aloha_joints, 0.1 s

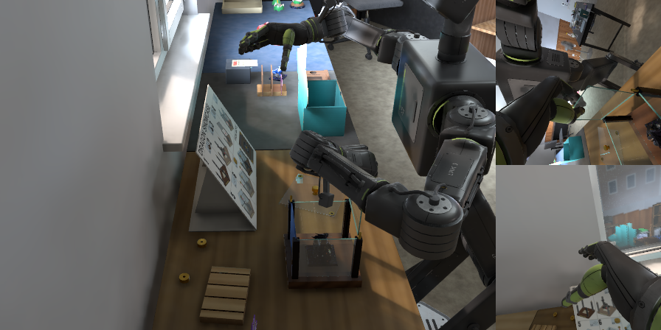R joints 94 59 -68 140 -141 66 -56, 455 -92 1277, 50 72 -47, 86 -36 35, 96, tips 15 -12 123, 21 106 124, 4 106 125, -13 107 122, -28 104 102. L joints 87 64 -88 122 144 -88 -132, 243 156 1061, -12 -58 -81, 99 -1 -14, 0, tips 14 -41 124, 23 -51 125, 7 -53 125, -10 -43 56, -21 -38 54. Torso joints 463. Camera 480 1144 1754, 1 -84 -54, -100 0 -2
[1.513, 1.110, -1.532, 2.131, 2.520, -1.543, -2.311, 0.00, 0.014, -0.041, 0.124, 0.023, -0.051, 0.125, 0.007, -0.053, 0.125, -0.010, -0.043, 0.056, -0.021, -0.038, 0.054, 1.644, 1.032, -1.186, 2.440, -2.465, 1.160, -0.971, 1.00, 0.015, -0.012, 0.123, 0.021, 0.106, 0.124, 0.004, 0.106, 0.125, -0.013, 0.107, 0.122, -0.028, 0.104, 0.102, 0.463]

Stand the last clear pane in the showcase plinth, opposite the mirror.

[1.502, 1.113, -1.535, 2.135, 2.511, -1.537, -2.318, 0.00, 0.021, -0.081, 0.099, 0.018, -0.029, 0.113, 0.004, -0.036, 0.115, -0.011, -0.043, 0.055, -0.020, -0.038, 0.054, 1.644, 1.032, -1.186, 2.440, -2.465, 1.160, -0.971, 1.00, 0.015, -0.012, 0.123, 0.021, 0.106, 0.124, 0.004, 0.106, 0.125, -0.013, 0.107, 0.122, -0.028, 0.104, 0.102, 0.463]
